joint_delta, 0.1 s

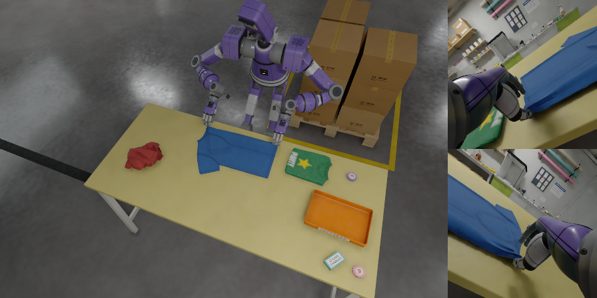R joints 26 56 -30 134 -2 -62 62, 450 -216 55, 34 0 -94, 94 0 34, 39, tips 15 20 124, 21 74 125, 4 74 125, -12 74 122. L joints 28 58 -34 135 -4 -62 66, 449 214 54, 35 0 -94, -94 0 -35, 39, tips 15 -20 124, 21 -74 125, 4 -74 125, -12 -74 122. Torso joints 422. Base. Camera 1530 400 1432, -53 -27 -80, -38 92 -5

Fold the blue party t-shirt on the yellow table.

R590524513523669410449501t500499500i500501500m500501500r500501500 L592522514524681413441501t500501500i500499500m500499500r500499500 B500500500
